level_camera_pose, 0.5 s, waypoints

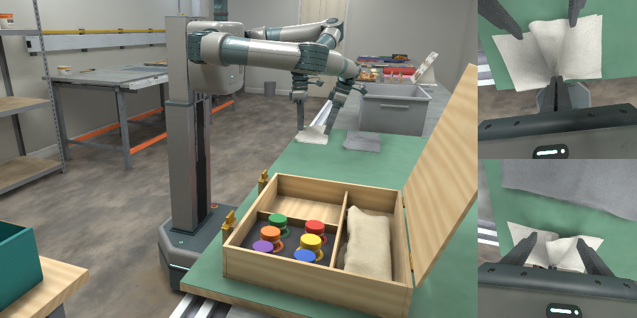R 386 410 1501, -25 97 6, -25 0 -97, 93. L 274 413 1531, 7 100 -2, -32 0 -95, 3. Base. Camera 447, 0 35 94, 100 -1 0
R597603625475597506475500403093 L569603633507600498468500405003 B500500500

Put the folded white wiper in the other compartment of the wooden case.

R595607626475597507475500403093 L569603633507600498469500405001
